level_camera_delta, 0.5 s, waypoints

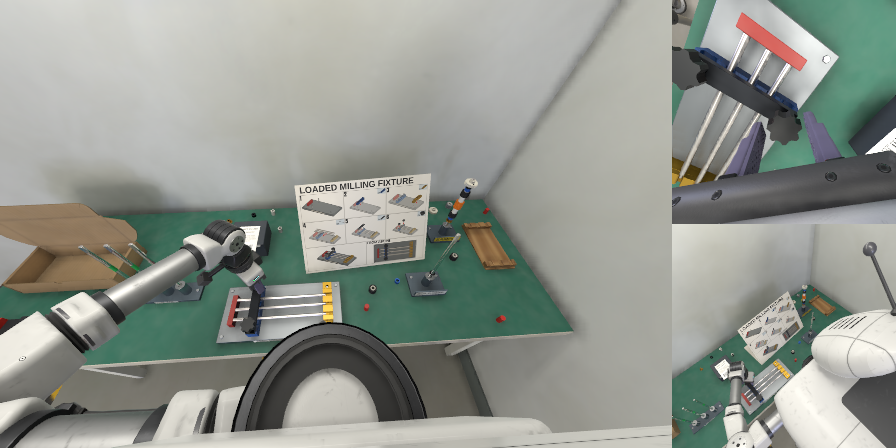R -237 608 285, 0 100 1, -77 0 64, 46. Base. Head -3 50. Camera 696, 0 77 64, 100 0 0

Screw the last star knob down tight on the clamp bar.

R500500500500500500454 B500500500
